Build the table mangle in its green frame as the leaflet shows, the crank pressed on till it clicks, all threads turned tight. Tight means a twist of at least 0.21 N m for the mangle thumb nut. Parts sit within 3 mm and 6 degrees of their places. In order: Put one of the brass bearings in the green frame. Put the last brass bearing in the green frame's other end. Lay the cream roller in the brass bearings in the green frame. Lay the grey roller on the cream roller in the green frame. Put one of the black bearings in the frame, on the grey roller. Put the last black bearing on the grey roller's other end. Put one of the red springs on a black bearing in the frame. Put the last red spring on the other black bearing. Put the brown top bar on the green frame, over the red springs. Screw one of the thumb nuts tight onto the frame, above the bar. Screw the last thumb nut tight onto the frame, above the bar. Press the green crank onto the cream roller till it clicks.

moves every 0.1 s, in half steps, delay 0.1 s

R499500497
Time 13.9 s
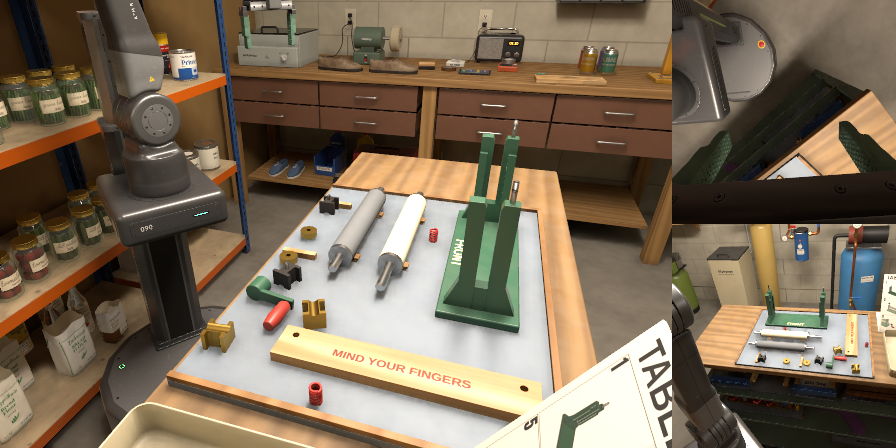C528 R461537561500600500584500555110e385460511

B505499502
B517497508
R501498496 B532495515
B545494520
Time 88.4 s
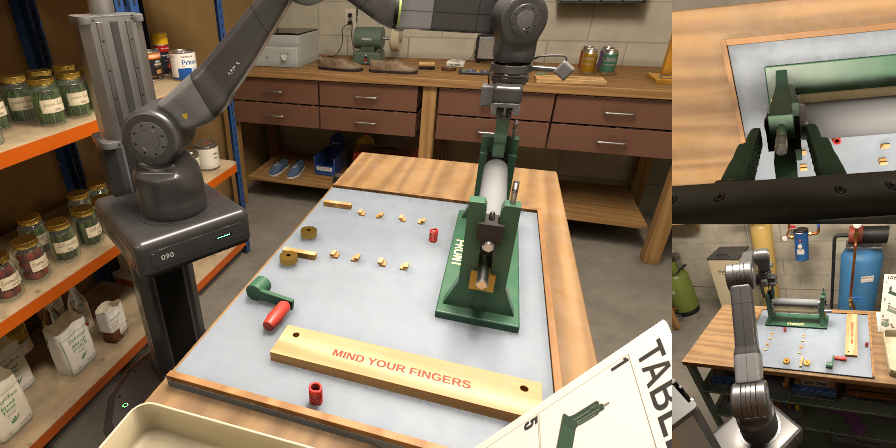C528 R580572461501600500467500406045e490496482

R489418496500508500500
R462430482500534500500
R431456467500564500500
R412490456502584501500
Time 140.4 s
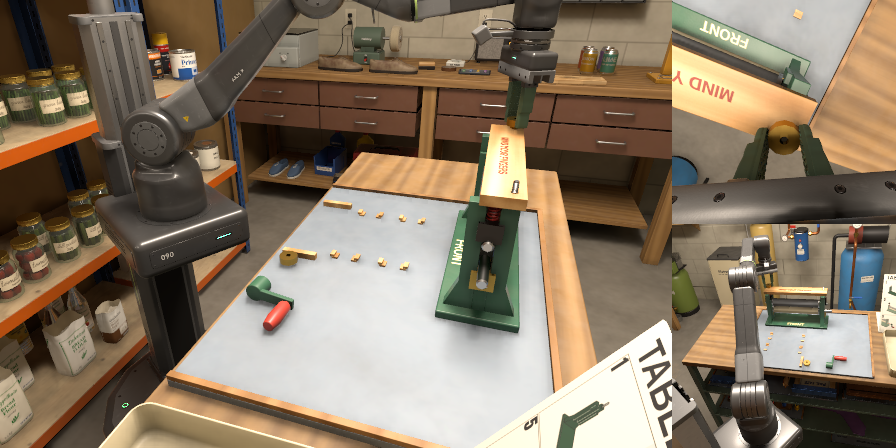C528 R585559459500600501497499600030e495502481

R498498499500618500500
R498498499500618500500
R498498499499618502500
R498498499499618502500
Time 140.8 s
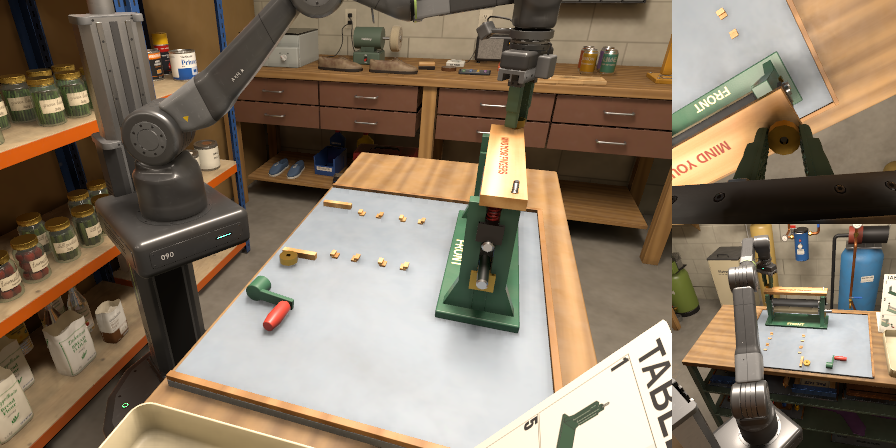C528 R585559459500600501576499565030e494501481

R498498499498616499500
R498498499498616499500
R496498499500618500500
R496498499500618500500
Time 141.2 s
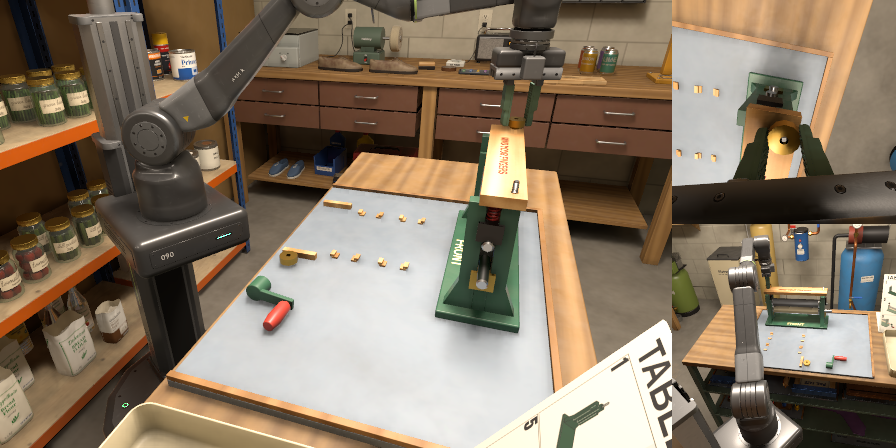C528 R585559459500600501598500483030e494501481

R496498499499618502500
R496498499499618502500
R496498499500618500500
R496498499500590500500
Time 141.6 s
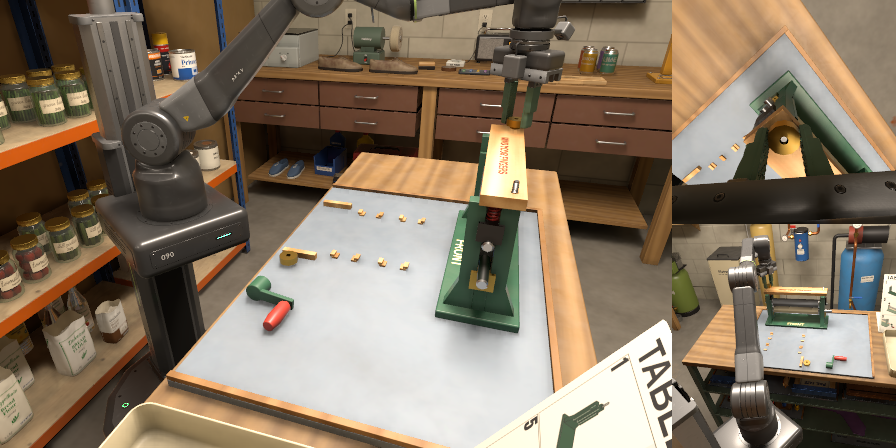C528 R585559459501600500539500408030e494501481

R496498499500544500500
hold
hold
R496498499500498500511
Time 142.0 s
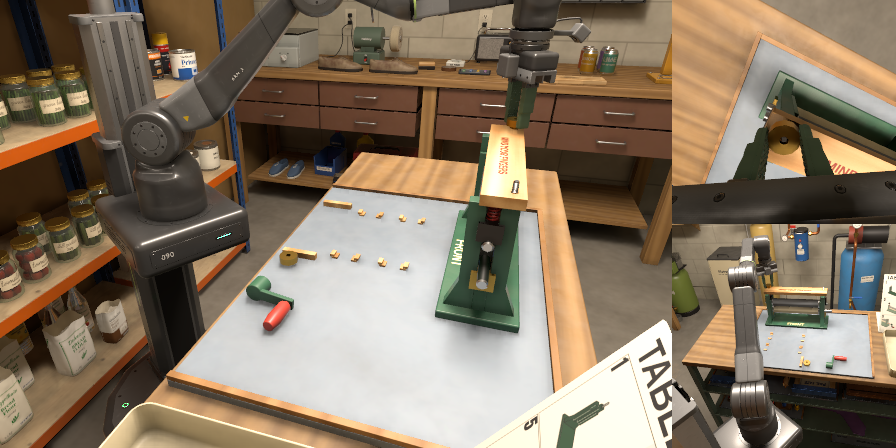C528 R585559459501600500520500402030e494501481

hold
hold
R496498501500500500500
R497498503500492500500
R497498501500452500500
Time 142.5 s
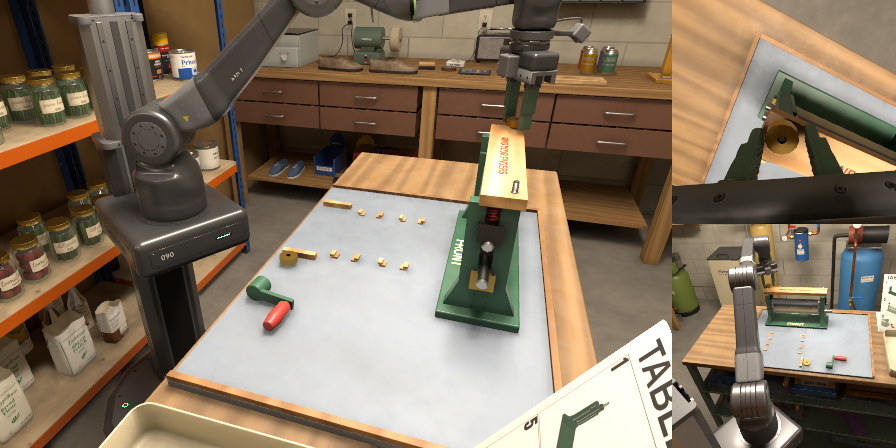C528 R585560459500600500520500402041e494501481

R497498501500410500500
R497498501500392500500
R497498501500390500500
R496498501500388500500
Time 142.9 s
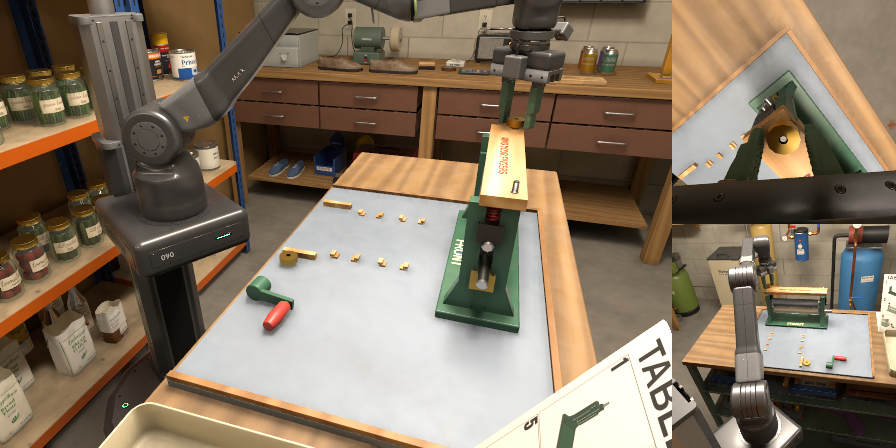C528 R585560459500600500576500435041e495502481

R496498501501388498500
R496496501501388498500
R496498499500388500500
R498498499500388500500
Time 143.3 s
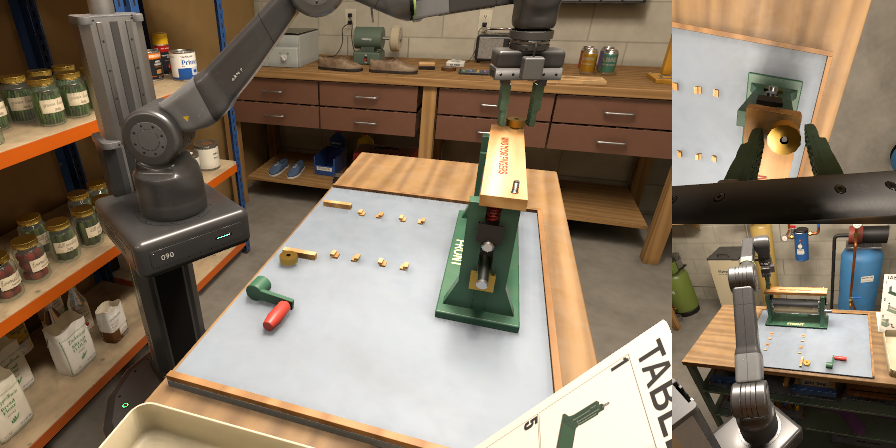C528 R585559459500600501599500514041e494501481

R498498499500388500500
R496498501500388500500
R496498501500388500500
R497498501500388500500
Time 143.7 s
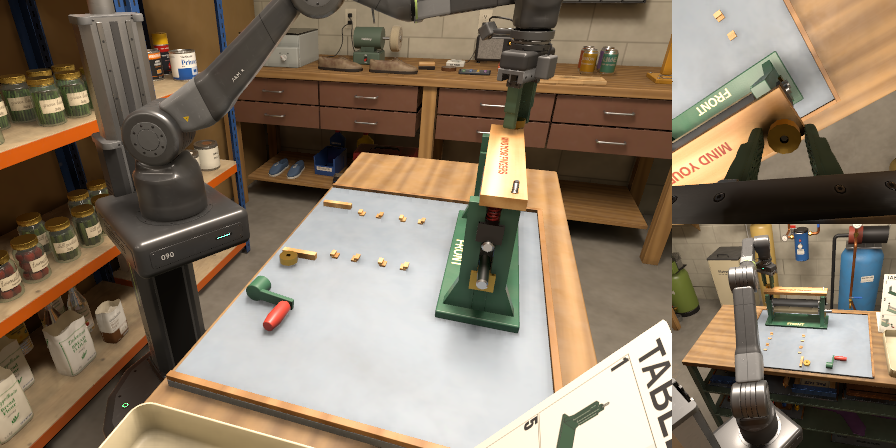C528 R585560459500600500564500577041e495502481

R497498501500388500500
R497498501500388500500
R496496501500388500500
R496498499500388500500
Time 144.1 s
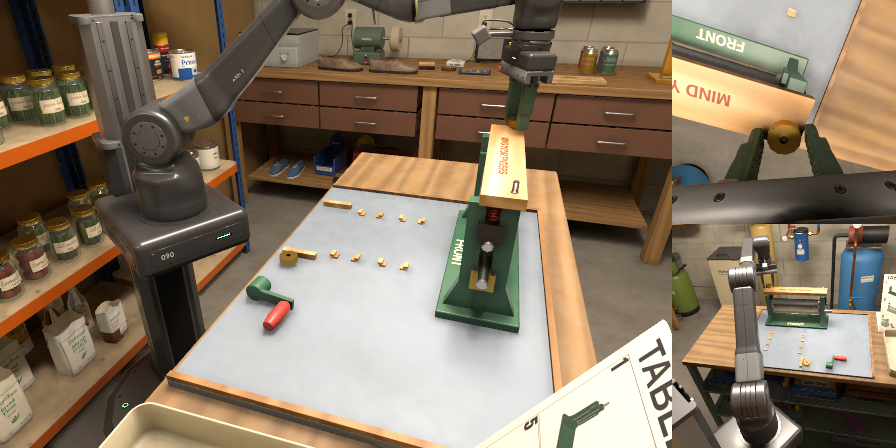C528 R585560459499600500474500597041e495502481

R496498499501388498500
R498498499501390498500
R497496501500390500500
R497498501500388500500
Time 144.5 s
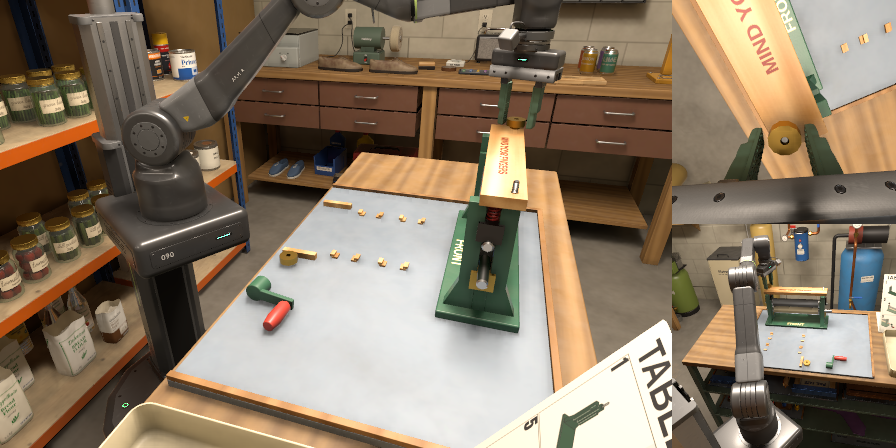C528 R585559459500600500416500554041e494501481

R496498501500388500500
R496498501500388500500
R497498501500388500500
R498498499501388498500
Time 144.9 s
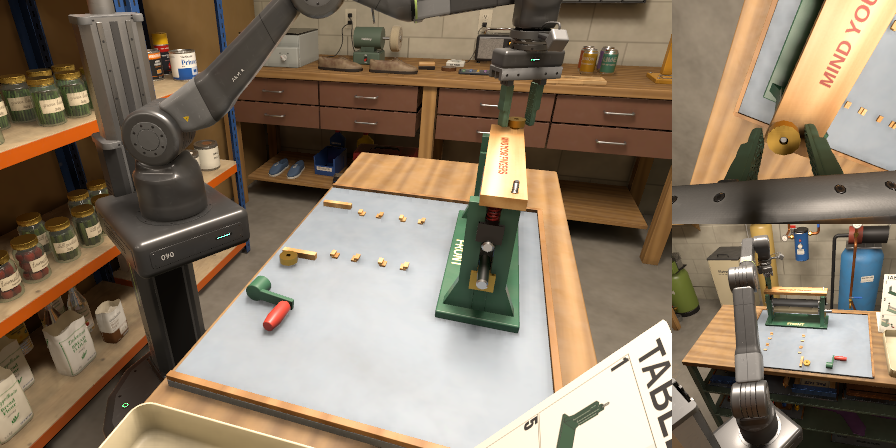C528 R585559459500600500404499473041e495502481

R496498499501396498500
R496496501500434500500
R497498501
hold
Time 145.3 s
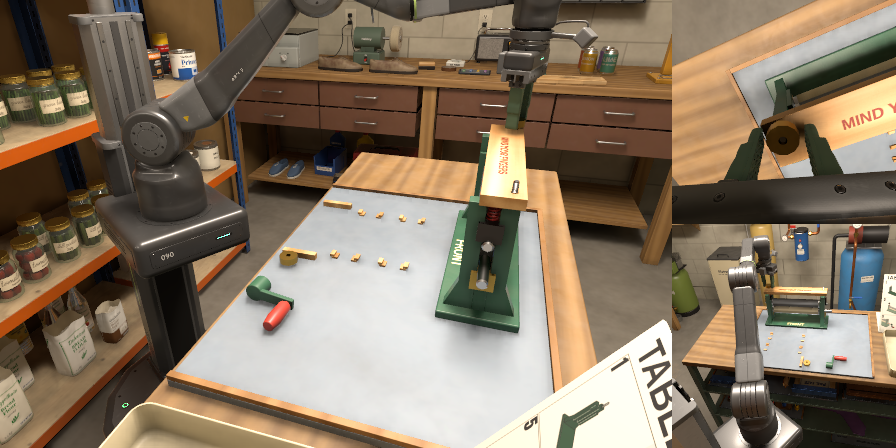C528 R585559459500600500444500417041e494501481

hold
R496496501501500498485
hold
R496498501500500500500
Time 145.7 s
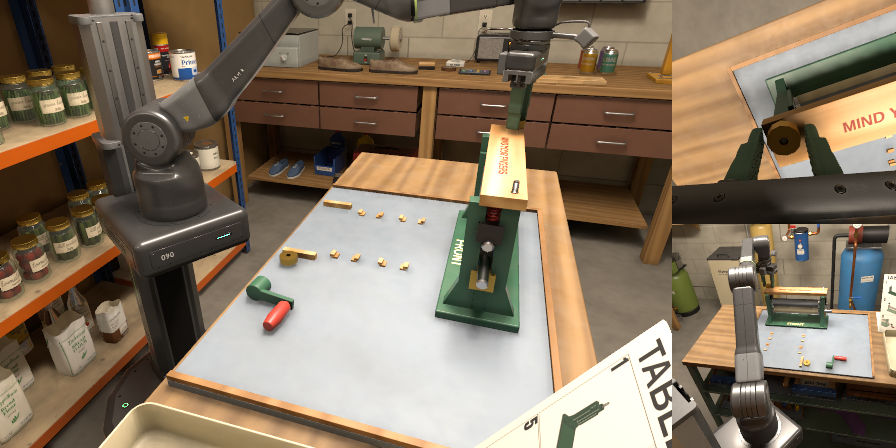C528 R585560459500600500445500416041e494501481

hold
hold
hold
R498498499500508500500
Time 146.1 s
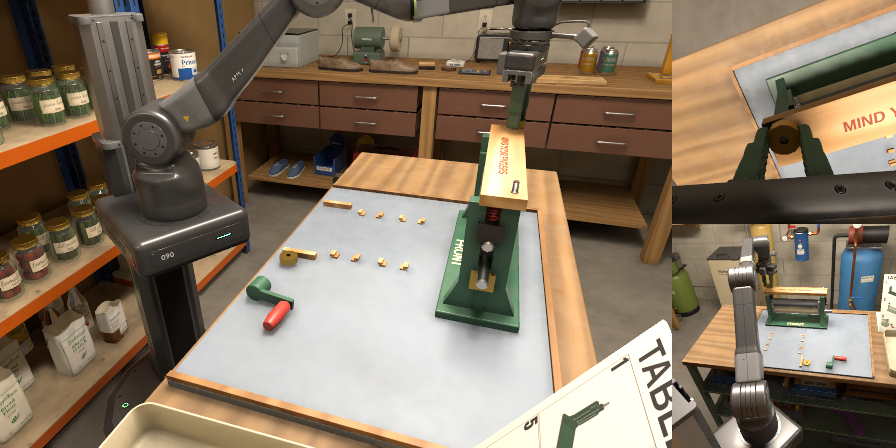C528 R585560459500600500445500416030e494501481

R498498499500548500495
R498498499500590500504
R496498499500608500500
R496498499500612500500
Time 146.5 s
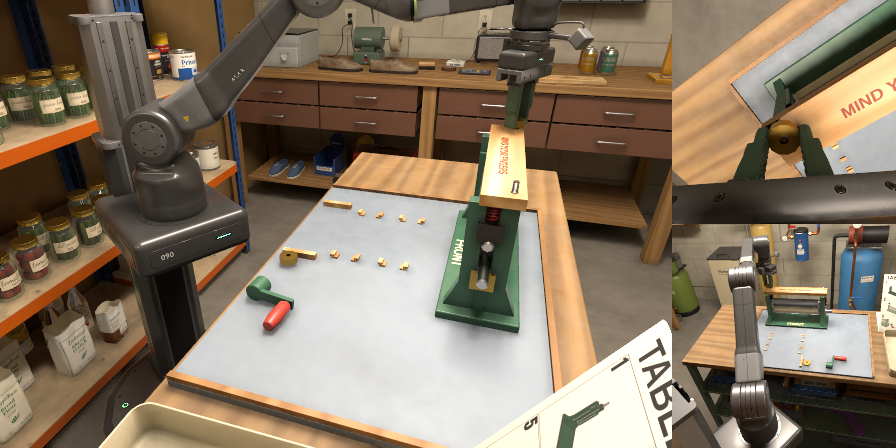C528 R585560459500600500420500440030e494501481

R496498499500612500500
R496498499499612502500
R496498499499612502500
R496498499499612502500
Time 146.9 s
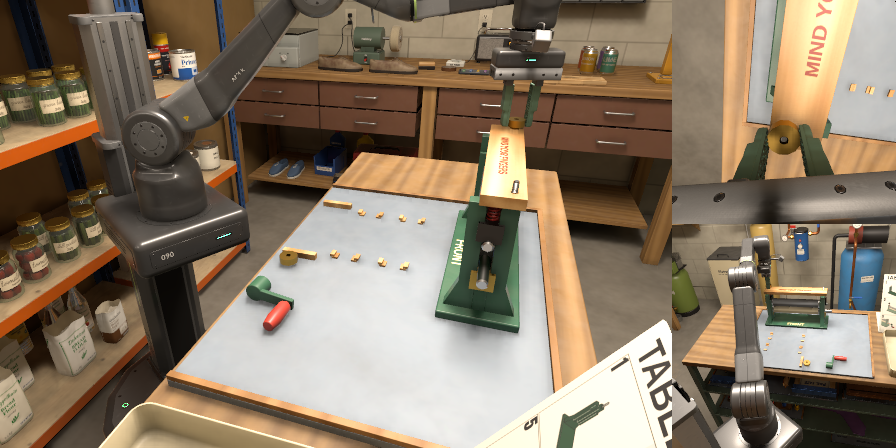C528 R585560459500600500402500520030e494501481

R496498499499612502500
R496498499499612502500
R496498499500612500500
R496498499500612500500
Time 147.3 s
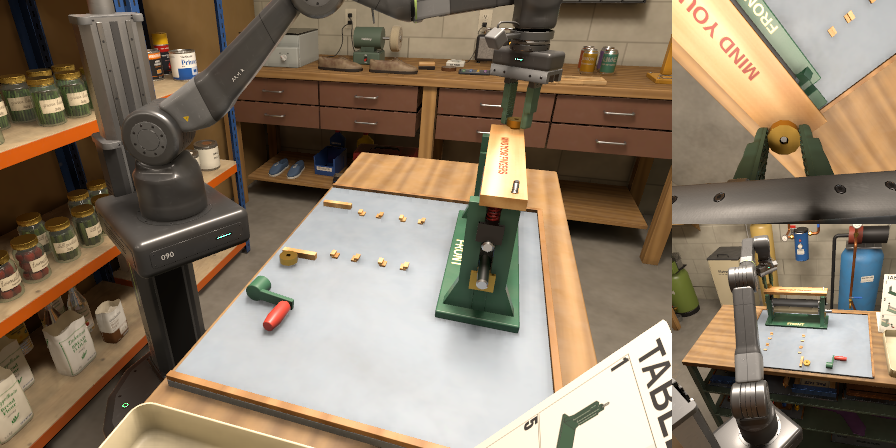C528 R585560459500600500450500586030e495502481

R498498499500612500500
R498498499500612500500
R498498499500612500500
R496498499499612502500
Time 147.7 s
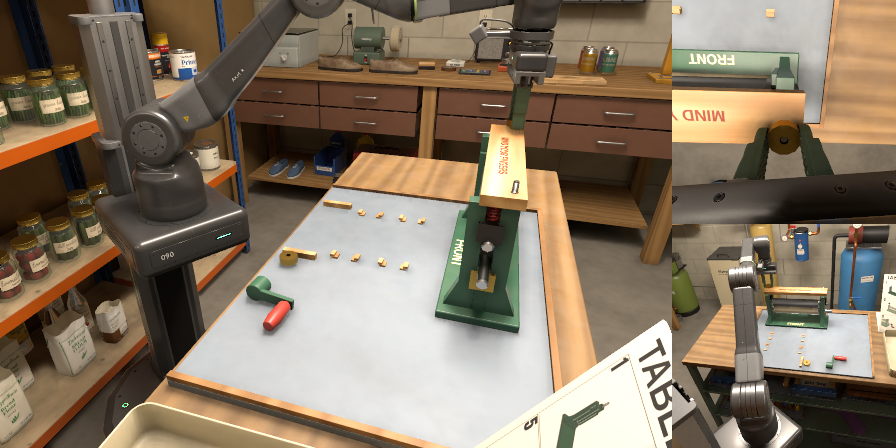C528 R585560459500600500531500595030e495502481

R496498499499612502500
R496498499500612500500
R498498499500612500500
R498498499500612500500
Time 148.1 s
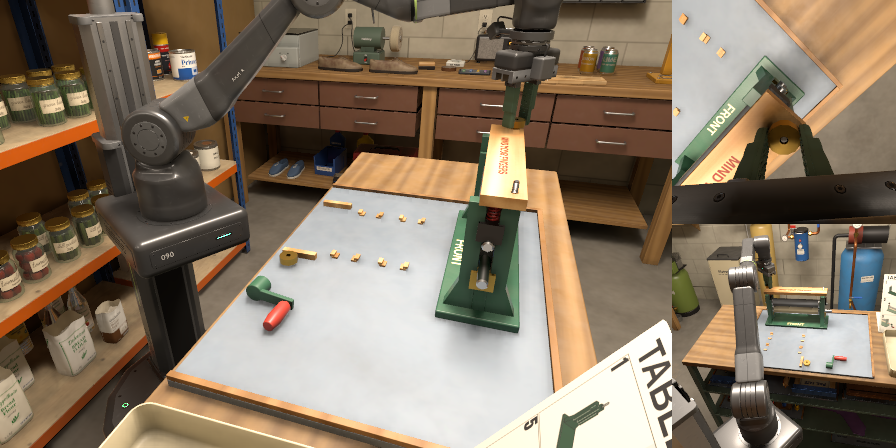C528 R585560459500600501596500530030e494501481

R498498499500612500500
R498498499500612500500
R496498499499612502500
R496498499499612502500
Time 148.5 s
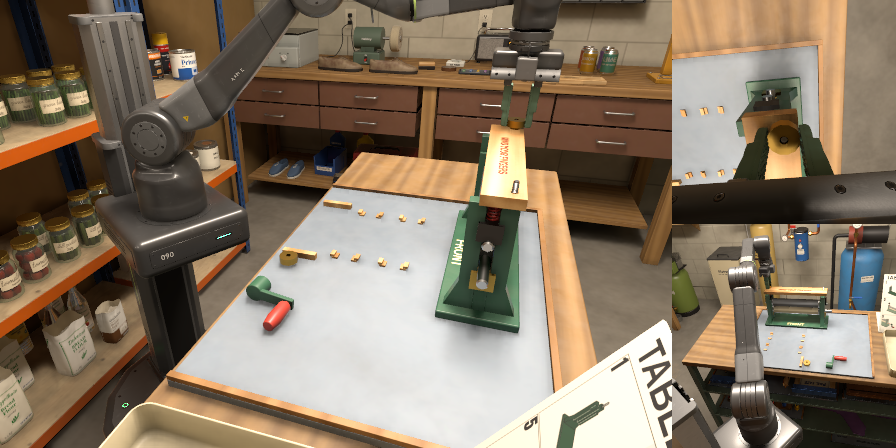C528 R585560459501600501591500457030e494501481

R498498499500612500500
R498498499500606500500
R498498499500566500500
hold
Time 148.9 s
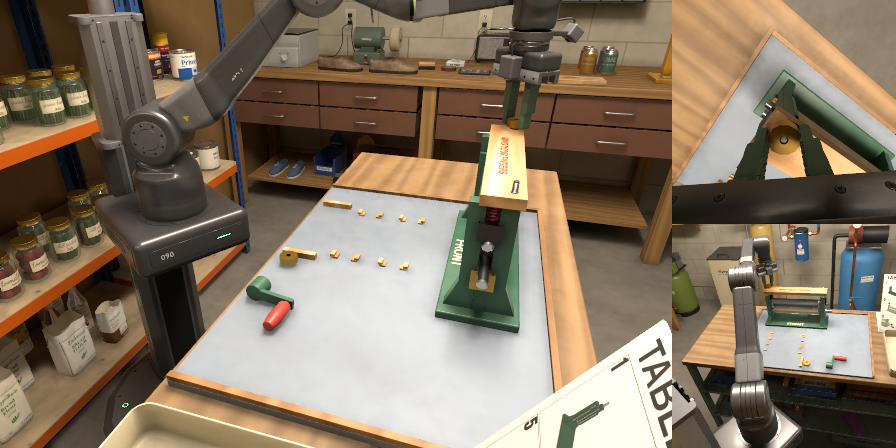C528 R585560459501600500530500405030e494501481

R498498499500504500500
hold
hold
R496498499500498500511
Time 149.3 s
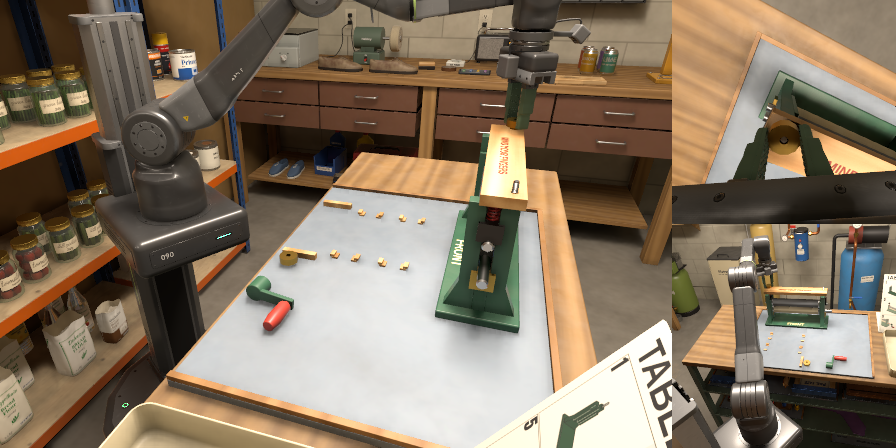C528 R585560459501600500520500402030e494501481

hold
hold
hold
hold
hold
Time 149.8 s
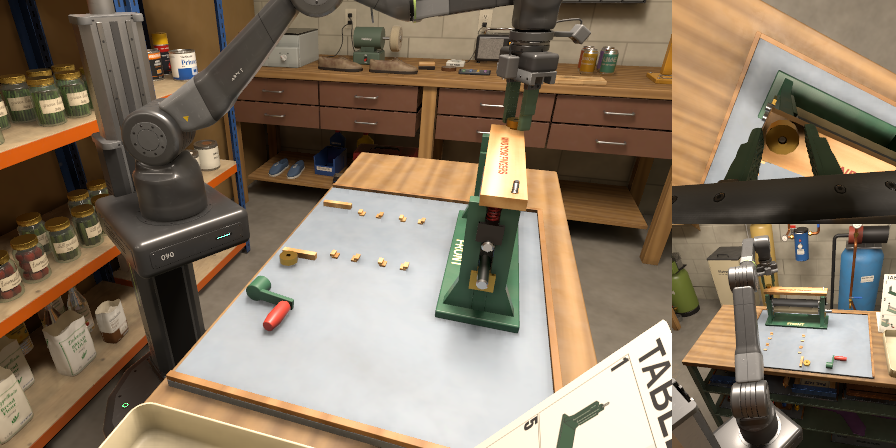C528 R585560459500600500520500402041e494501481

R497498503500492500500
R497498501500452500500
R497498501500408500500
R497498501500388500500
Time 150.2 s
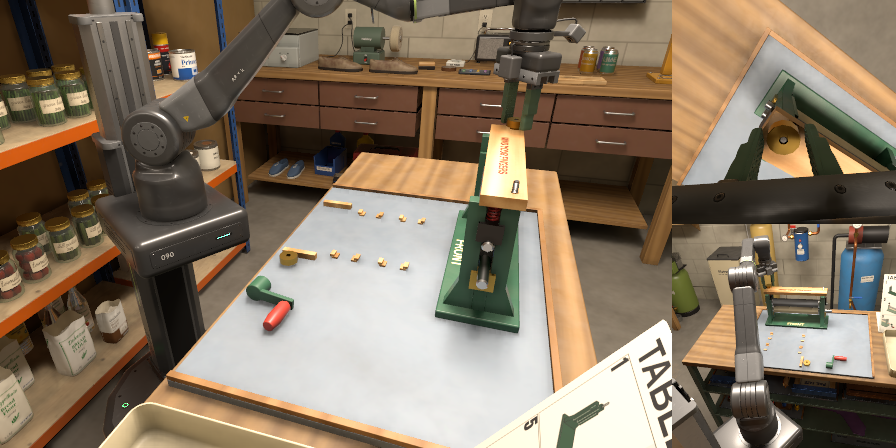C528 R585560459500600500544500410041e494501481

R497496501500384500500
R496496501501384498500
R496498499501386498500
R496498499500386500500
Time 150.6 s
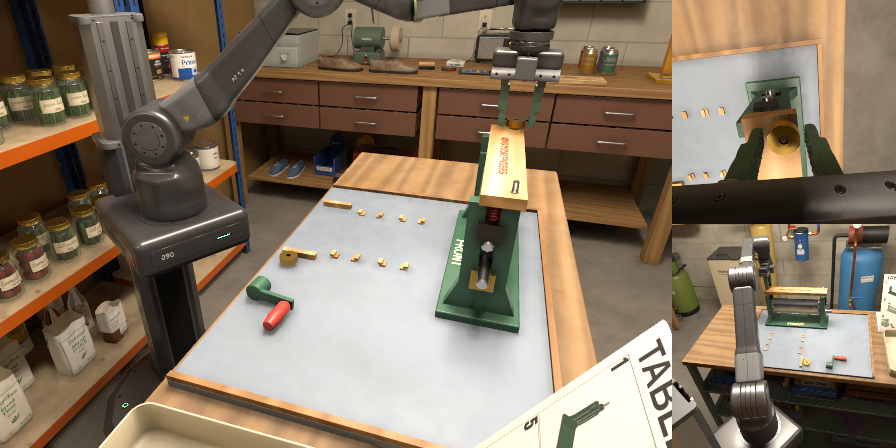C528 R585560459500600501599500486041e494501481

R497498501500384500500
R497498501500384500500
R496498501500384500500
R496498501500384500500
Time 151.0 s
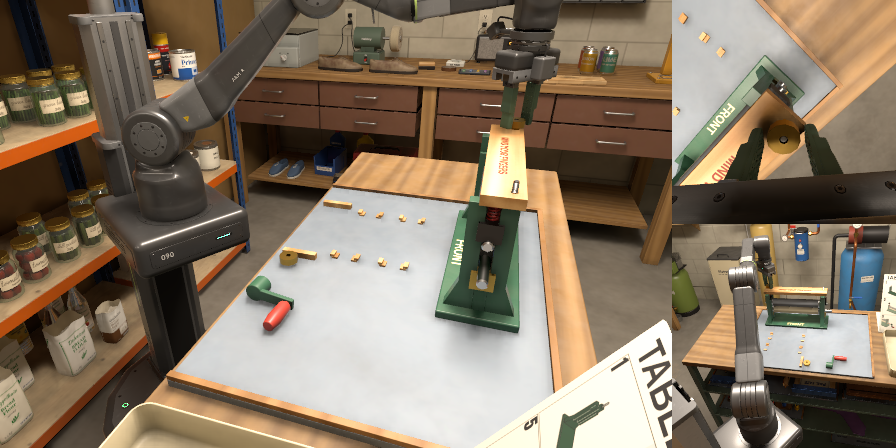C528 R585560459500600500581500558041e495502481

R496498501500384500500
R496498501500386500500
R498498499500386500500
R498496499500384500500
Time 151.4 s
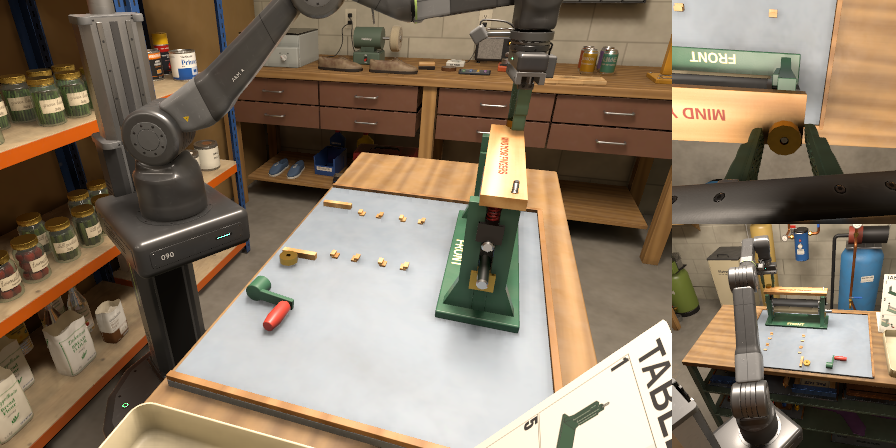C528 R585560459499600500497500600041e495502481

R497498501500384500500
R496498501500384500500
R496498501500392500500
R496496499501434498500
